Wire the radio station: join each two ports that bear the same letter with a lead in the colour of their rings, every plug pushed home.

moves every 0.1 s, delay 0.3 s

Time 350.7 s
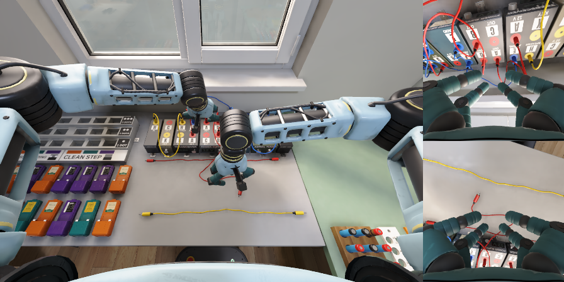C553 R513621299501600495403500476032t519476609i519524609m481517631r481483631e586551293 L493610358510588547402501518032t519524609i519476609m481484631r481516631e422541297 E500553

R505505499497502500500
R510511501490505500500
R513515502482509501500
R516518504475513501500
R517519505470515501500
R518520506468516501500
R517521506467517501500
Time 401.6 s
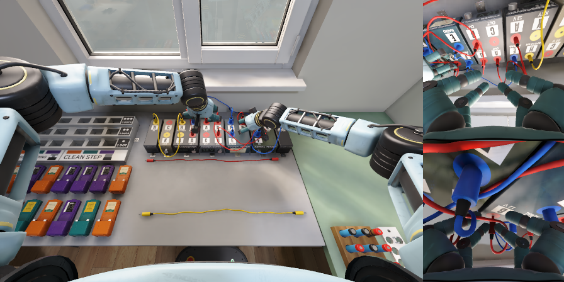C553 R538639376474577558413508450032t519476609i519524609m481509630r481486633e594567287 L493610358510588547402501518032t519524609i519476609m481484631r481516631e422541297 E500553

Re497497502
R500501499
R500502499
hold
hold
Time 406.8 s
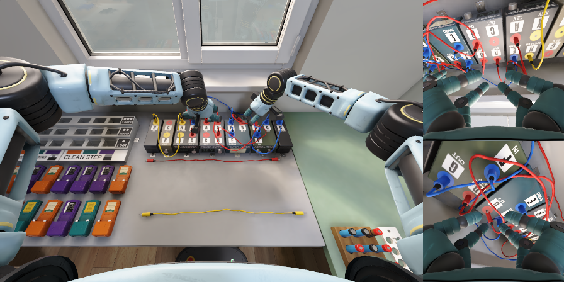C553 R541626370477595521433500426032t519476609i519524609m481517631r481483631e589558291 L493610357510588547402501518032t519524609i519476609m481484631r481516631e422541297 E500553

R499518496498496498500
R499516497
R499513498499497498500
R499509499
R499506499
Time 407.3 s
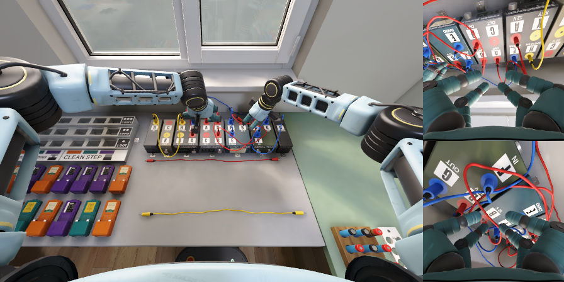C553 R541633368479596517436500423032t519476609i519524609m481517631r481483631e587560292 L493610357510588547402501518032t519524609i519476609m481484631r481516631e422541297 E500553

hold
hold
hold
hold
Rm500498500r500501500
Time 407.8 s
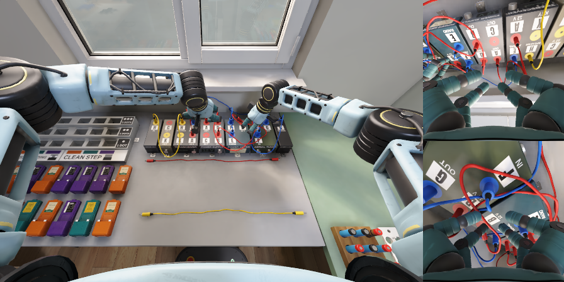C553 R541637368480597516439500421032t519476609i519524609m481517631r481483631e585562293 L493610357510588547402501518032t519524609i519476609m481484631r481516631e422541297 E500553

Rm500488498r500512498
hold
hold
hold
hold
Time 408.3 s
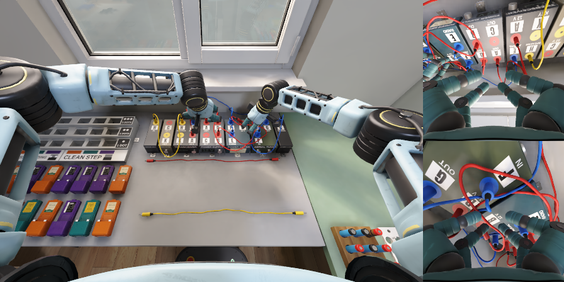C553 R541637368480597516439500421032t519476609i519524609m481515631r481485631e585562293 L493610357510588547402501518032t519524609i519476609m481484631r481516631e422541297 E500553

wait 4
R499496499
R499491500
R498482502
R498473503
R497465504
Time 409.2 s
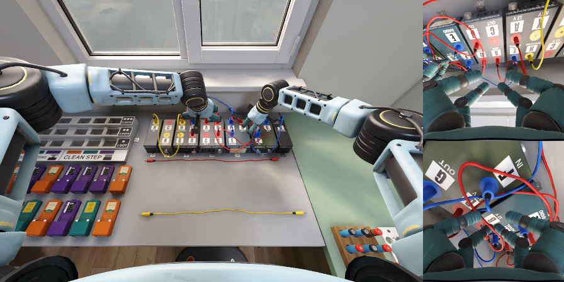C553 R541637368480597516439500421032t519476609i519524609m481508630r481492630e585562293 L493610357510588547402501518032t519524609i519476609m481484631r481516631e422541297 E500553

R497460504
R497459503499500499500
R497458502e494480505
R497457500498500498500
R498457498
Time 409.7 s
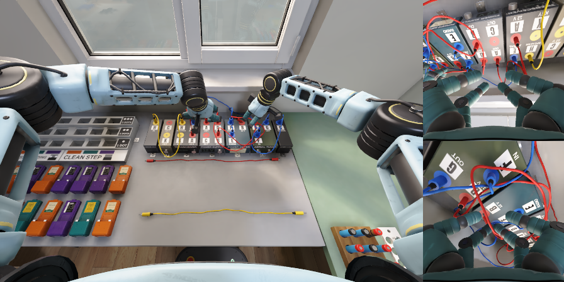C553 R540627369480597516439500421032t519476609i519524609m481508630r481492630e586558293 L493610357510588547402501518032t519524609i519476609m481484631r481516631e422541297 E500553

R498457496498500498500
R499458493
R499458490499500498500
R500459486499500498500
R502462481498500498500e508481494
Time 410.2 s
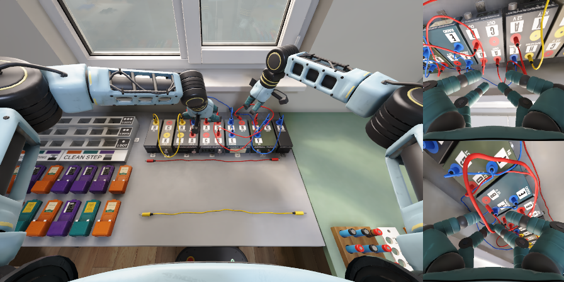C553 R540610370482597514438500421032t519476609i519524609m481507630r481493630e585550294 L493610357510588547402501518032t519524609i519476609m481484631r481516631e422541297 E500553

R502465476498500498500
R503471470498500498500
R504477466498500498500
R506484462498500498500
R507491459498500498500
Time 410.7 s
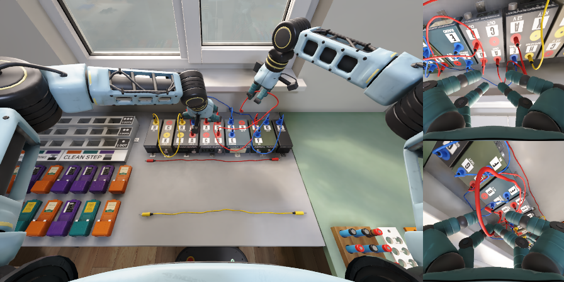C553 R540594364484598513438500421032t519476609i519524609m481507630r481493630e589542291 L493610357510588547402501518032t519524609i519476609m481484631r481516631e422541297 E500553

R507496458498500498500
R507501457498500498500e523497482
R508505458497500498500
R509509458497500498500
R509511459
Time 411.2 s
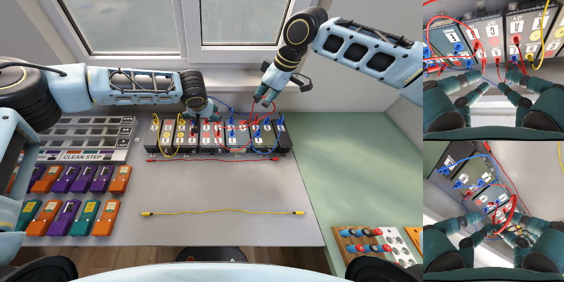C553 R542588350487599511438501421032t519476609i519524609m481507630r481493630e598539285 L493610358510588547402501518032t519524609i519476609m481484631r481516631e422541297 E500553

R509514460498500498500
R509516461498500498500
R509517461497500498500
R509519462497499498500
R510520463497499498500
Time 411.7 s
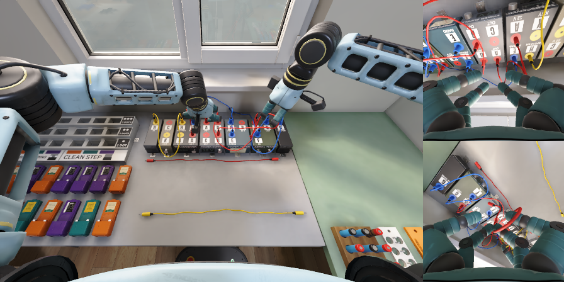C553 R546591334490599509438501421032t519476609i519524609m481507630r481493630e608540277 L493610358510588547402501518032t519524609i519476609m481484631r481516631e422541297 E500553

R510522464e513507483
R510523464498499498500e513507483
R510525464498499498500e509507486
R509527465497499498500
R507529466
